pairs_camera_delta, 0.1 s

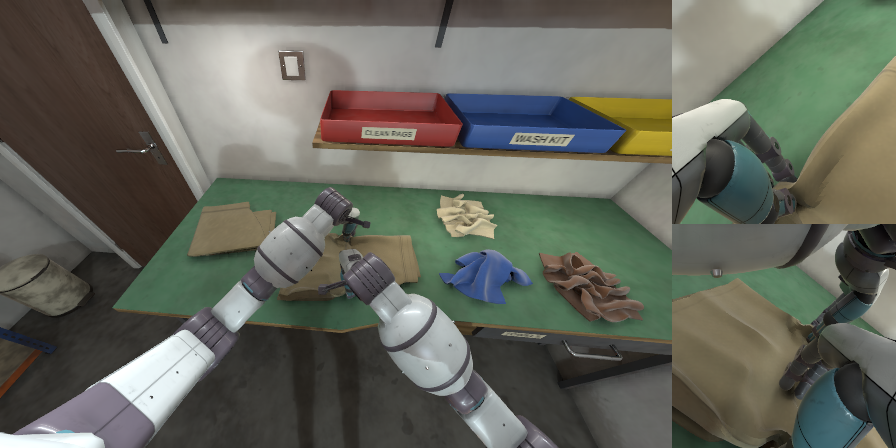R 38 179 712, 0 67 74, -8 -74 67, 70, tips 21 13 153, 30 103 155, 6 103 154. L 46 46 846, -2 74 68, -33 63 -70, 0, tips 20 -49 152, 31 -66 155, 4 -64 155. Base. Head 6 46. Camera 1469, 0 -70 -72

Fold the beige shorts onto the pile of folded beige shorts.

R: position x=+0 y=+4 z=+5 rotation rx=-0.2 ry=-0.1 rz=+0.3 grip=+1 thumb thumb_x=+0 thumb_y=+0 thumb_z=+0 index index_x=+0 index_y=+0 index_z=+0 middle middle_x=+0 middle_y=+1 middle_z=+0 | L: position x=+0 y=+0 z=+0 thumb thumb_x=+5 thumb_y=-32 thumb_z=-14 index index_x=-3 index_y=+23 index_z=-11 middle middle_x=+3 middle_y=+13 middle_z=-7 | base forward=+0 left=+0 turn_left=+0.0
